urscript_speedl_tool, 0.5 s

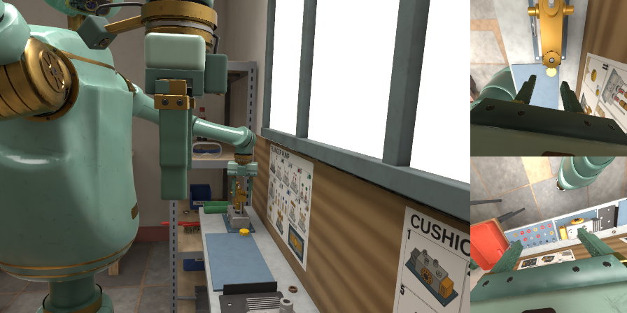R -55 65 309, 0 100 0, -10 0 99, 110. L 36 325 1145, 0 100 1, 99 0 -11, 49. Base. Camera 480, 0 16 99, 100 -3 0

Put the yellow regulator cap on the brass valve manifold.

speedl(in_tool([0.000, 0.000, 0.000, 0.00, 0.00, 0.00]), a=5) # right
rq_move(0) # right
speedl(in_tool([-0.040, 0.028, 0.105, 0.00, -0.01, -1.65]), a=5) # left
rq_move(142) # left
set_base([0.000, 0.000, 0.000])
